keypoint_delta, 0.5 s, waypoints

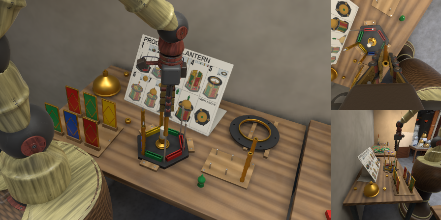R 33 660 784, -1 100 0, 7 0 -100, 13. Base. Camera 929, 3 65 76, 100 -4 0

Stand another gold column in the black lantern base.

R500603500500499496499499505 B500500500
